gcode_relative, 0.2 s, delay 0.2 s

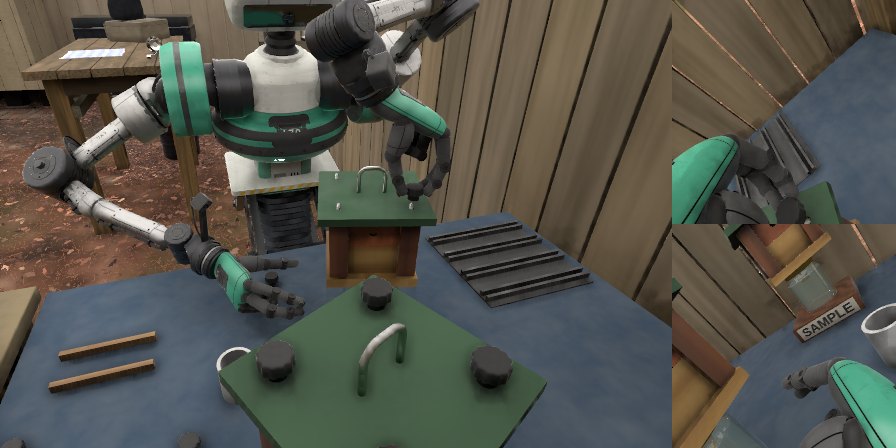R 456 -72 71, 15 96 -23, 99 -15 1, 96, tips 15 -12 123, 24 105 124, 6 106 125, -10 40 66, -21 39 59. L 538 89 269, 0 -1 -100, -9 -100 0, 19, tips 15 -31 124, 24 -65 125, 6 -65 125, -10 -43 56, -22 -42 51. Base. Camera 994 -168 513, -82 26 -51, 30 95 0

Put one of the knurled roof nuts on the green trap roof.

T1 G91 G1 X3.7 Y24.0 Z-6.2
T2 G91 G1 X0.0 Y0.0 Z0.0 A0.0 B0.0 C0.0 S4.5
